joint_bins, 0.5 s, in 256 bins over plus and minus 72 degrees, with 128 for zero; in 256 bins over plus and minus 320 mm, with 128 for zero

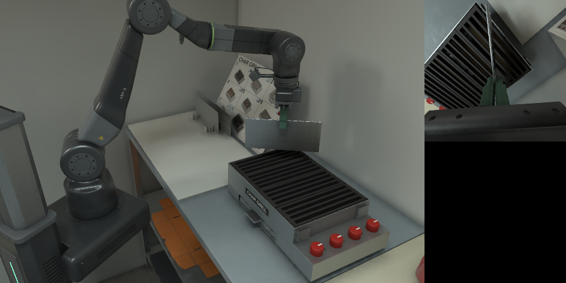R joints 42 37 62 0 79 26, 442 -432 1109, 2 -2 -100, 93 38 1, 2. Torso joints 485. Base. Camera -492 -814 1603, 72 49 -48, 55 -83 -2

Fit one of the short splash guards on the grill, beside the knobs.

151 139 107 129 137 71 1 128 128 128 128
